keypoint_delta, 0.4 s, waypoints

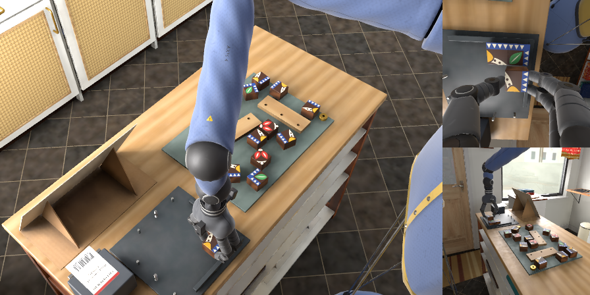R -10 1112 553, 0 100 0, 75 0 -66, 40, tips 0 -31 176, 15 31 178, -15 31 178. Base. Camera 1189, 1 79 61, 100 -1 0

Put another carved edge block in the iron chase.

R501528500510501490488501510t500511497i500492498m500491498 B500500500
